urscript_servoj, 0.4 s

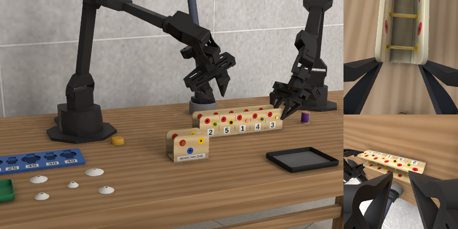R joints 38 11 98 35 72 -156, 312 -131 144, -31 46 -83, -3 -88 -47, 28. L joints 49 4 128 36 33 108, 252 147 43, -3 -46 -89, -100 6 0, 60. Camera 1324 -754 404, -87 41 -26, 43 91 1
servoj([0.6622, 0.1927, 1.7071, 0.6162, 1.2611, -2.7245]) # right
rq_move(148) # right
servoj([0.8591, 0.0658, 2.2326, 0.6285, 0.5789, 1.8784]) # left
rq_move(24) # left

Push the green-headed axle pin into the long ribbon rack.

servoj([0.5932, 0.2759, 1.5358, 0.6041, 1.3675, -2.8218]) # right
servoj([0.8542, 0.0963, 2.1996, 0.5908, 0.5350, 1.9986]) # left
rq_move(63) # left
